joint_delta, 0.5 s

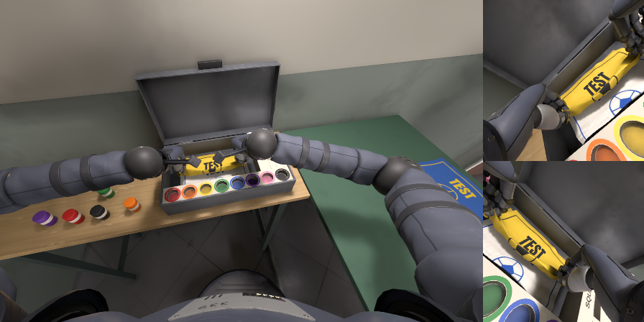R joints 63 25 -78 110 32 -77 61, 516 6 62, 5 1 -100, 93 36 5, 0, tips 13 41 124, 22 50 126, 2 49 126, -13 47 122, -27 49 109. L joints 66 59 -85 130 31 -77 80, 474 202 61, 5 1 -100, -100 -4 -5, 0, tips 17 -47 123, 20 -59 126, 4 -51 124, -13 -50 122, -28 -51 109. Torso joints 694. Base. Head 0 52. Camera 125 0 559, 62 0 -79, 0 -100 0

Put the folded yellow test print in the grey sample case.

R487503498507538485493500t507536480i496477489m503488493l500500500 L484502498506534501500501t503469482i500521491m501507496r500500500l500500500 B500500500 E499500
